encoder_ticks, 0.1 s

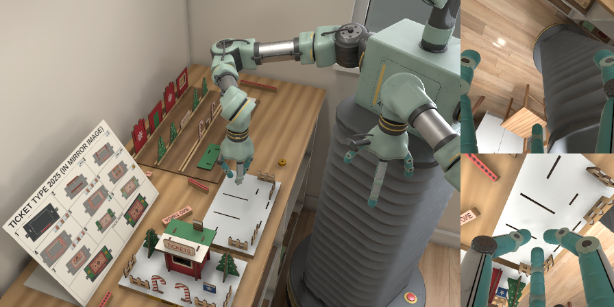R joints 70 54 -77 117 -138 111 85, 435 -263 134, 2 1 -100, -50 87 0, 19, tips 0 -18 147, 15 9 146, -15 9 146. L joints 99 27 -74 134 -112 122 -22, 310 89 317, 0 0 -100, 0 -100 0, 142, tips 0 82 147, 71 -41 147, -71 -41 147. Torso joints 396. Base. Camera 1051 421 1053, -48 -56 -67, -76 65 0
2850,2662,1172,3377,474,3314,3019,19,0,-18,147,15,9,146,-15,9,146,3178,2354,1211,3578,777,3438,1799,142,0,82,147,71,-41,147,-71,-41,147,396,0,0,2048

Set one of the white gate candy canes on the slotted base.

2831,2813,1188,3399,521,3270,2920,19,0,-18,147,15,9,146,-15,9,147,3178,2354,1210,3577,776,3438,1799,142,0,82,147,71,-41,147,-71,-41,147,396,0,0,2048
